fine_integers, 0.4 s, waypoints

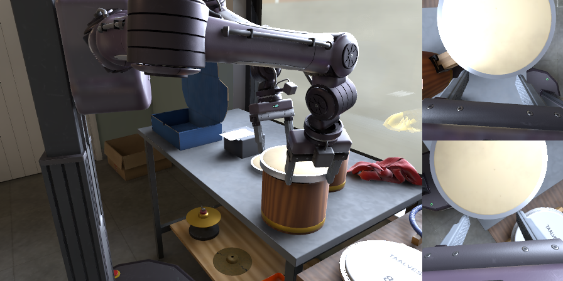R 449 -364 166, 7 33 -94, 98 -20 0, 80. L 452 -179 165, 5 -32 -95, -99 -17 1, 80. Base. Camera 110 -927 507, 20 91 -37, 97 -22 -3
44880,-36441,16565,-22448,-18364,-3924,7994,45196,-17918,16536,22141,-18697,3640,8044,0,0,0

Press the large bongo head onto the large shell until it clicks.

44874,-35764,15505,-22286,-18431,-3986,7979,45218,-17850,15604,22163,-18798,3748,8017,-1,-3,2
